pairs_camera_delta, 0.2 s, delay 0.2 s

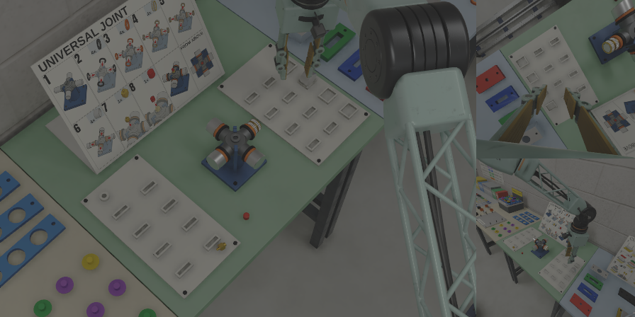R 137 -216 1587, -4 52 85, -99 10 -11, 50. Base. Camera 1359, 3 -51 -86

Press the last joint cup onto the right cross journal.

position x=+39 y=-11 z=+44 rotation rx=+1.9 ry=-15.9 rz=-27.2 | base forward=+0 left=+0 turn_left=+0.0
